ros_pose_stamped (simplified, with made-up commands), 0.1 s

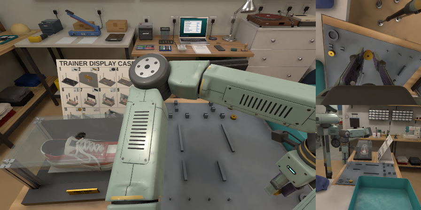R 212 -382 120, 0 -1 -100, 24 97 -1, 24. Base. Head -29 41. Camera 230 -40 535, 66 -36 -66, -48 -88 0
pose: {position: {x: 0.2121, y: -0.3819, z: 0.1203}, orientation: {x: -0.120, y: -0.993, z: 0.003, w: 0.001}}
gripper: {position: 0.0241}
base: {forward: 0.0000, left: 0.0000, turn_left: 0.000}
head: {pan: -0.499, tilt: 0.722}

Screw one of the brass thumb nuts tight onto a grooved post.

pose: {position: {x: 0.2331, y: -0.3740, z: 0.1700}, orientation: {x: -0.087, y: -0.996, z: 0.003, w: 0.001}}
gripper: {position: 0.0140}
base: {forward: -0.0002, left: 0.0001, turn_left: 0.000}
